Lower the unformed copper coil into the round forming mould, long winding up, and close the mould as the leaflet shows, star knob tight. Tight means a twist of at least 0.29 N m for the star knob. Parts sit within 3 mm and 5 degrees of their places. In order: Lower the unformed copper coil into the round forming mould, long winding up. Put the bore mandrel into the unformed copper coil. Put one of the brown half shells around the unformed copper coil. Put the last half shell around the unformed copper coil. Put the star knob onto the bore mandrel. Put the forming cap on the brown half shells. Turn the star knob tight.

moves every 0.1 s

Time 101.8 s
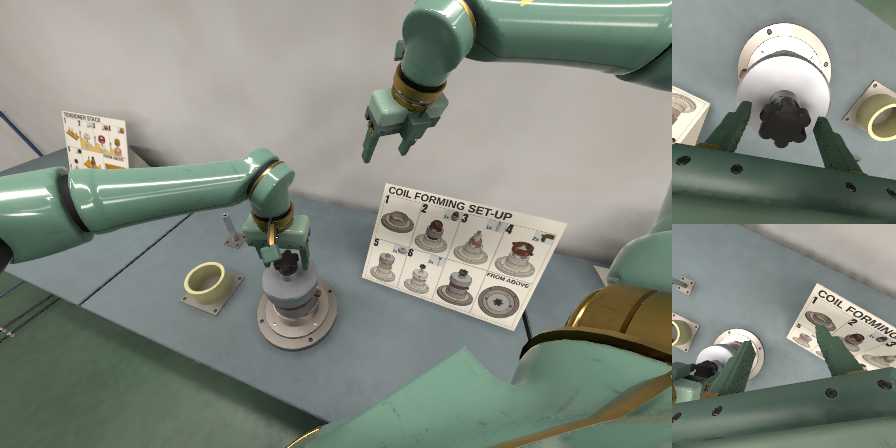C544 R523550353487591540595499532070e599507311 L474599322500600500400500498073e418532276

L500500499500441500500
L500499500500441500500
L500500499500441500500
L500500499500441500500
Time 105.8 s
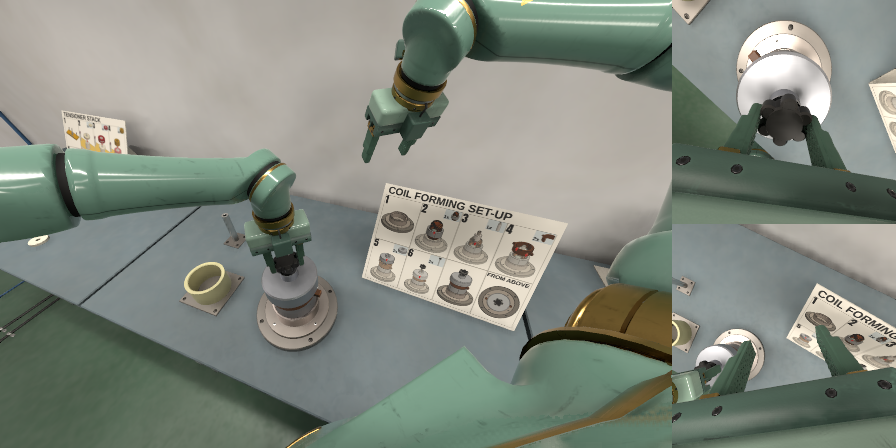C544 R523550353487591540595499532070e599507311 L474600322500600500597500526050e421524276

L500498499500533500500
L500498499500513500500
hold
hold
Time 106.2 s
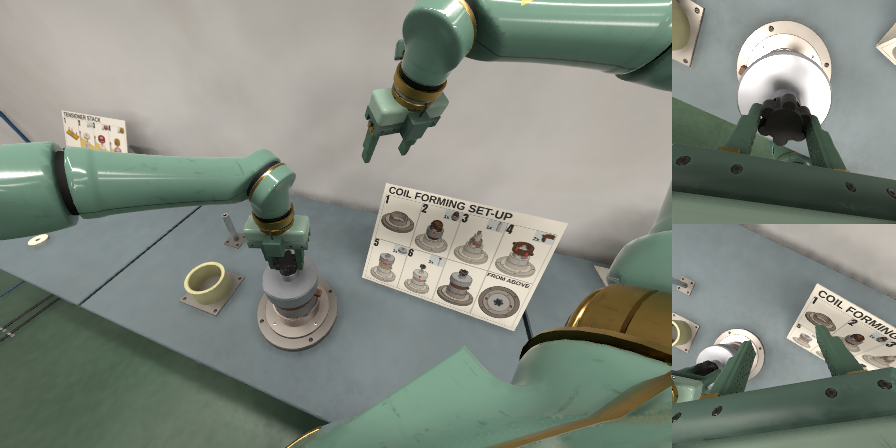C544 R523550353487591540595499532070e599507311 L474600322500600500600500496050e421523276

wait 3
L501497499
hold
hold
L501497498500501500523
L501497498500497500500
L500499499500477500500
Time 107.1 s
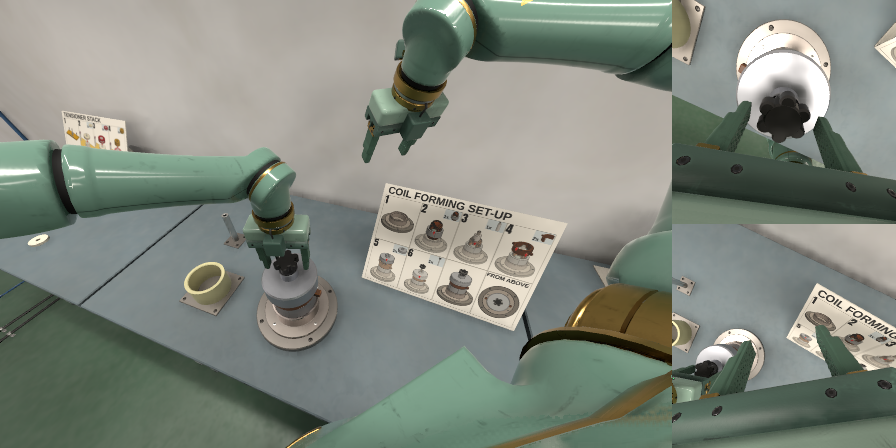C544 R523550353487591540595499532070e599507311 L474599321500600500600500501073e421523276

L500500500500455500500e498506501
L499500500500443500500
L499500499500441500500
L500500499500441500500
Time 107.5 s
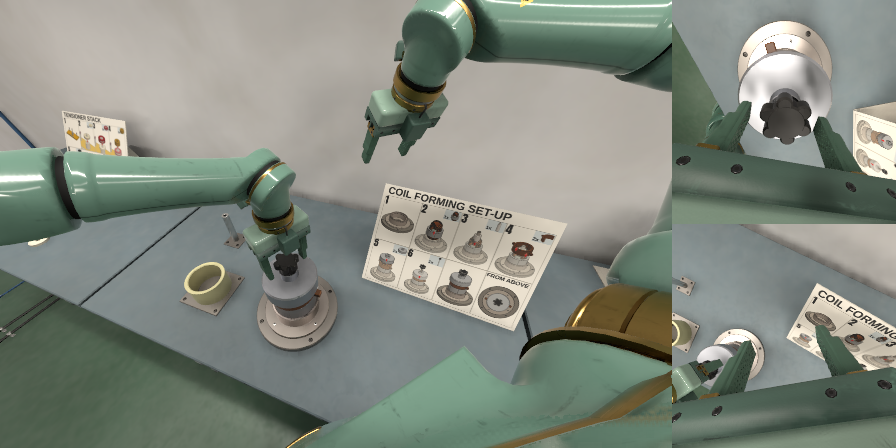C544 R523551353487591540595499532070e599507311 L474600321500600500567500574073e420525276

L501499499500441500500
L500499500500441500500
L500500500500441500500
L500500500500441500500
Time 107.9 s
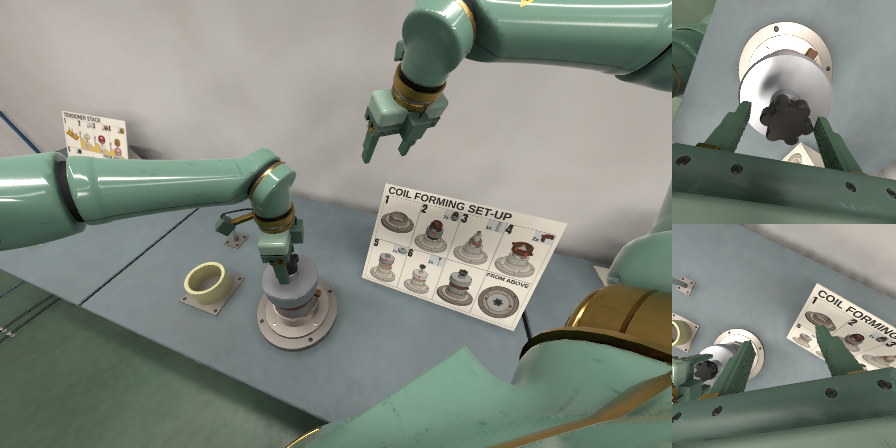C544 R523551353487591540595499532070e599507311 L474600322500600500486500599073e420527276

L500500499500441500500
L500500499500441500500
L500500499500441500500
L500499500500441500500
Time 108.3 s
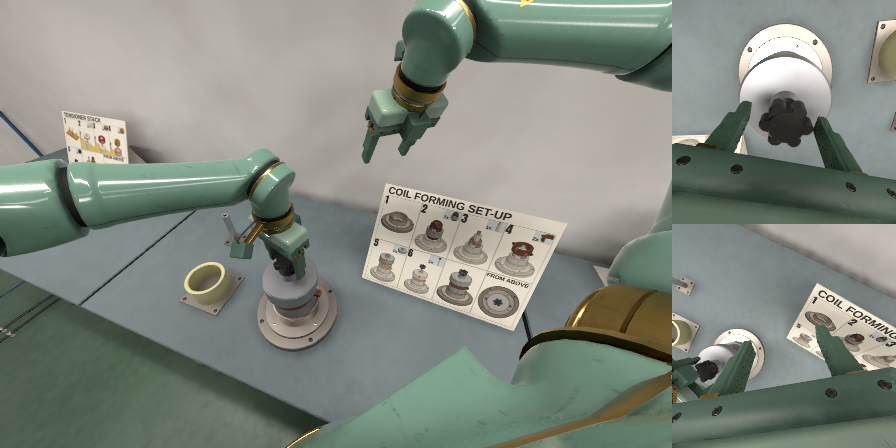C544 R523550353487591540595499532070e599507311 L474600321500600500415500553073e419529276

L500499500500442500500
L500500499500441501500
L500500499500441501500e496510499
L500500500500441500500
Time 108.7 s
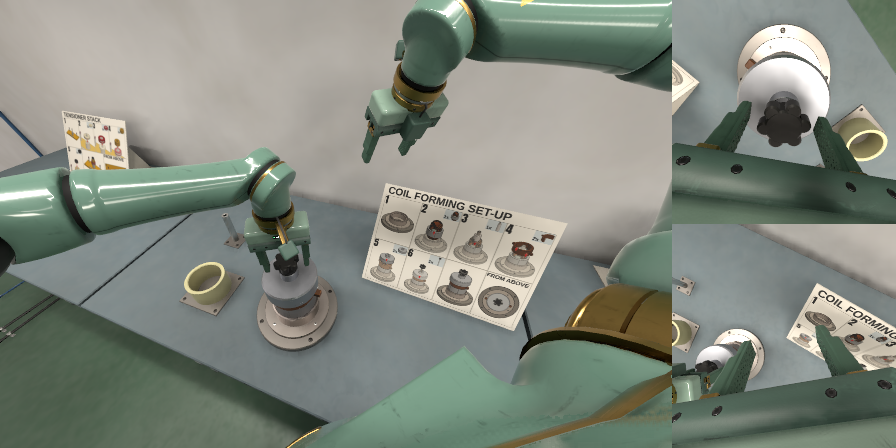C544 R523550353487591540595499532070e599507311 L474599321500600500405500469073e418532276

L499500500500441500500
L500499499500441501500
L501500499500441500500
L500500499500441500500
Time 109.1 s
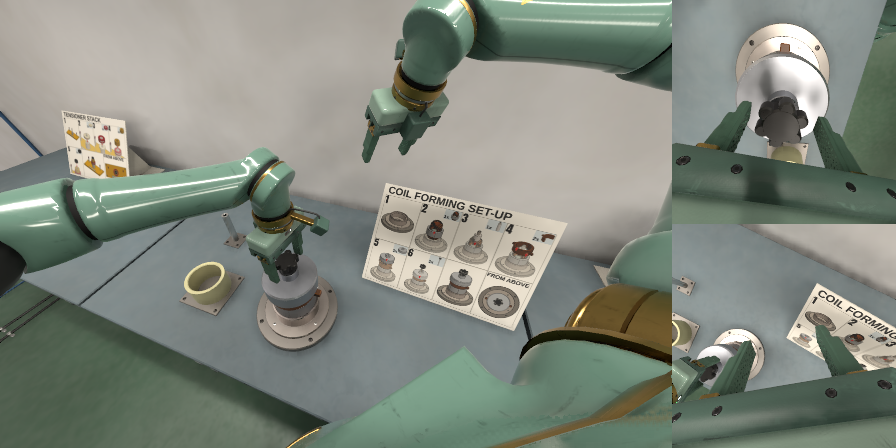C544 R523550353487591540595499532070e599507311 L474599322500600500463500407073e417536276

L500500499500441500500
L500500499500441501500
L500500500500445500500
L500500500500465500500
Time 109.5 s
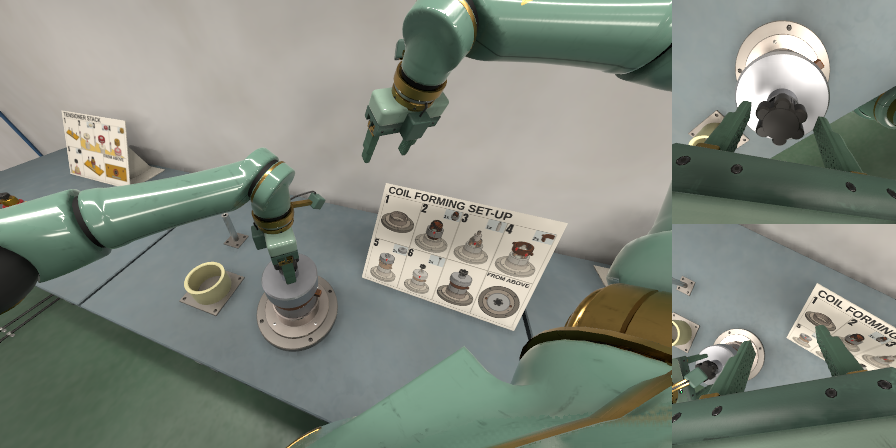C544 R523550353487591540595499532070e599507311 L474599322500600500542500409073e417540276

L500499499500486500472
hold
hold
hold
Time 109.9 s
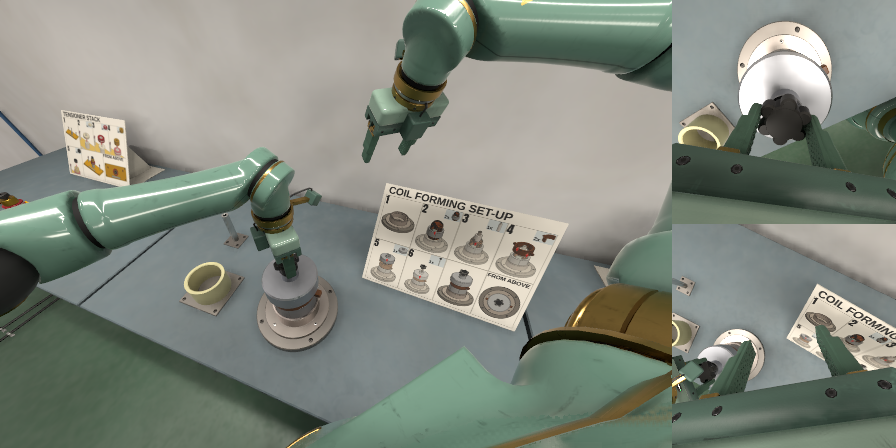C544 R524550353487591540595499532070e599507311 L474599322500600501547501412050e417540276

L502500497499504500500
L502500497499523500494
L502500497499544500500
L502500497499554500500
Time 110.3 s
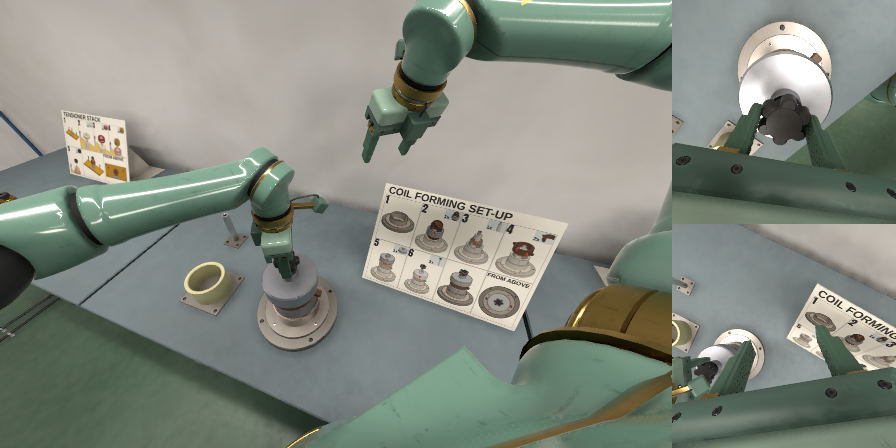C544 R523550353487591540595499532070e599507311 L474599322500600501507501400050e417539276

L502500496499556500500
L502500496499556500500
L502500496499556500500
L502500496500556500500
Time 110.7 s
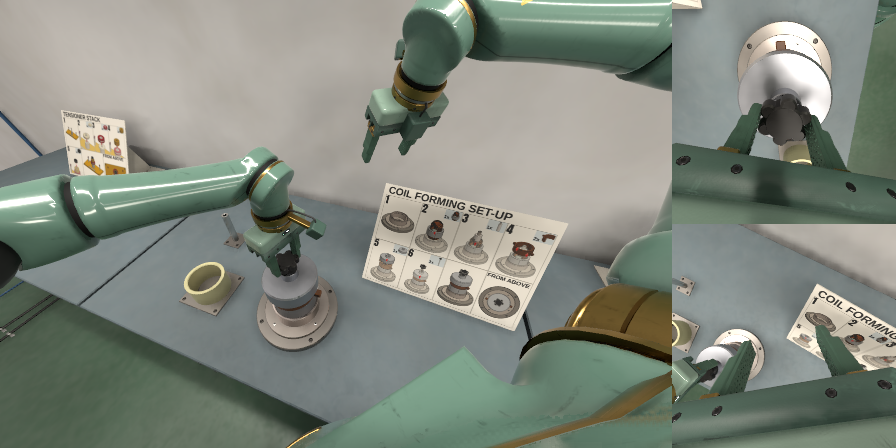C544 R523550353487591540595499532070e599507311 L473599322500600500433500426050e418535276

L502499496500556501500
L502499495500556501500
L502499495500557500500e501495500
L501499495499557501500e502495500
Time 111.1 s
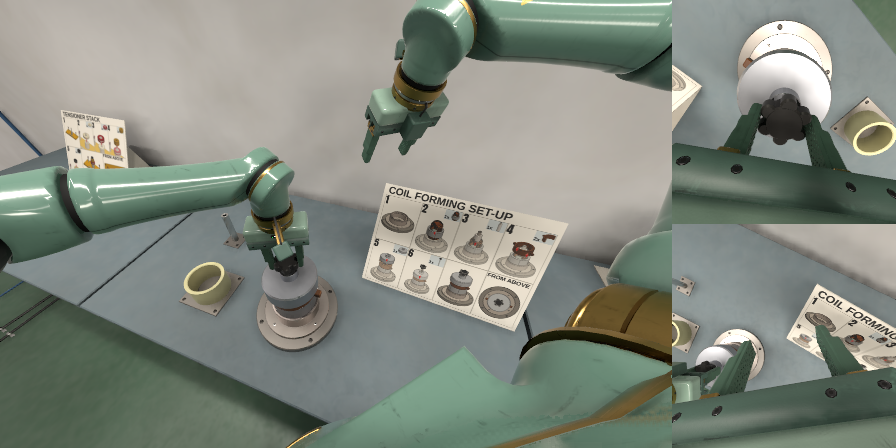C544 R523550353487591540595499532070e599507310 L474599322500600501400500498050e418532276

L501499495499556501500
L501499495500556501500
L501499495500556501500
L500499495500556501500
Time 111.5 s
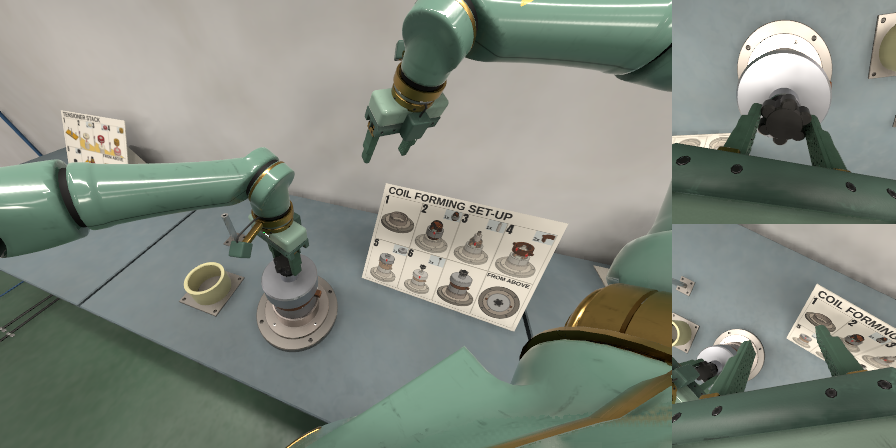C544 R523551353487591540595499532070e599507311 L474600322501600500430500571050e419529276

L500499495500556501500
L500499496500556501500
L500499496500556501500
L500499496501556501500
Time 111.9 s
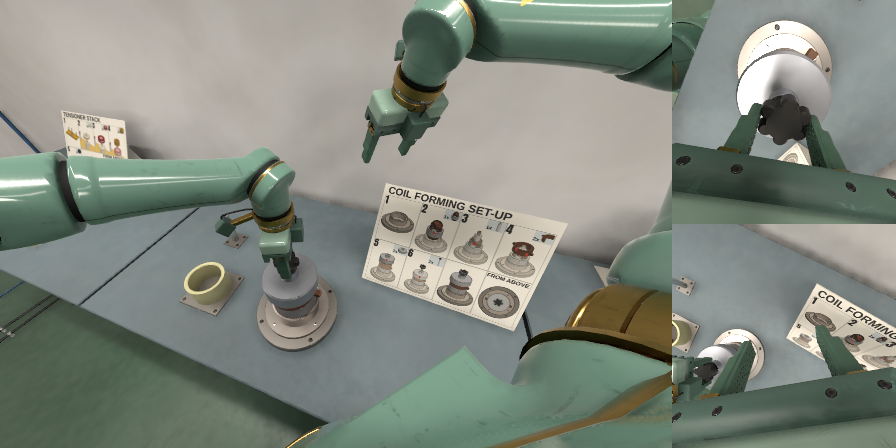C544 R523550353487591540595499532070e599507311 L474600322500600500503500600050e420527276

L500499496501556500500
L500499497501556500500
L500499497501555500500
L500499497501556500500
